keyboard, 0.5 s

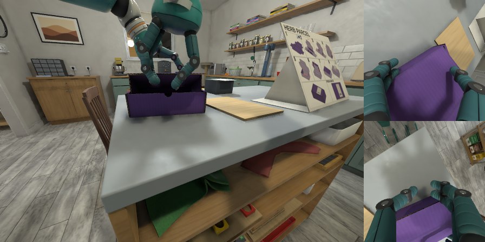R -33 15 258, -23 96 -15, -97 -21 10, 26, tips 0 -23 145, 12 21 147, -12 20 146. L -50 28 451, 50 86 14, 83 -42 -35, 105, tips 0 62 145, 12 -60 147, -12 -61 147. Base. Camera 251, 0 38 92, 100 0 0

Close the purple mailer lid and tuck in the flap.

R> a6 f19 w32 i7 j1 middle 0 2 1 L> x1 middle 0 2 0
